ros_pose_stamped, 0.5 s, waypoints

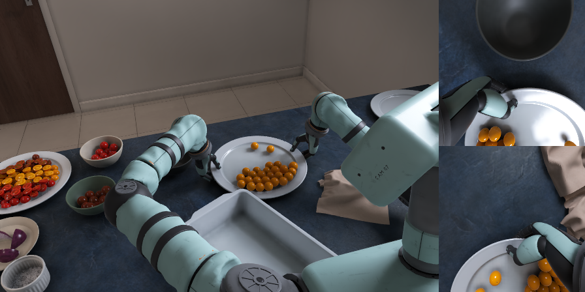R 659 -73 32, 59 63 -52, -34 -39 -86, 0, tips 15 46 98, 16 56 105, 3 60 107. L 645 151 33, 35 -78 -52, 20 -48 85, 1, tips 16 -46 98, 18 -58 107, 4 -62 107. Camera -182 320 712, 79 -16 -58, -24 -97 -6
right_pose: {position: {x: 0.6591, y: -0.0729, z: 0.0323}, orientation: {x: -0.812, y: 0.313, z: -0.184, w: 0.456}}
right_gripper: {position: 0.0000}
right_thumb: {thumb_x: 0.0148, thumb_y: 0.0457, thumb_z: 0.0978}
right_index: {index_x: 0.0158, index_y: 0.0556, index_z: 0.1052}
right_middle: {middle_x: 0.0034, middle_y: 0.0602, middle_z: 0.1071}
left_pose: {position: {x: 0.6447, y: 0.1509, z: 0.0331}, orientation: {x: 0.855, y: 0.176, z: 0.104, w: 0.476}}
left_gripper: {position: 0.0011}
left_thumb: {thumb_x: 0.0159, thumb_y: -0.0461, thumb_z: 0.0977}
left_index: {index_x: 0.0179, index_y: -0.0577, index_z: 0.1068}
left_middle: {middle_x: 0.0039, middle_y: -0.0619, middle_z: 0.1073}

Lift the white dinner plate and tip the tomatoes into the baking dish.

right_pose: {position: {x: 0.6581, y: -0.0724, z: 0.0358}, orientation: {x: -0.803, y: 0.301, z: -0.209, w: 0.469}}
right_thumb: {thumb_x: 0.0190, thumb_y: 0.0642, thumb_z: 0.0832}
right_index: {index_x: 0.0156, index_y: 0.0443, index_z: 0.1020}
right_middle: {middle_x: 0.0028, middle_y: 0.0518, middle_z: 0.1052}
left_pose: {position: {x: 0.6436, y: 0.1501, z: 0.0354}, orientation: {x: 0.849, y: 0.162, z: 0.133, w: 0.484}}
left_gripper: {position: 0.0000}
left_thumb: {thumb_x: 0.0198, thumb_y: -0.0645, thumb_z: 0.0832}
left_index: {index_x: 0.0171, index_y: -0.0455, index_z: 0.1042}
left_middle: {middle_x: 0.0033, middle_y: -0.0536, middle_z: 0.1053}
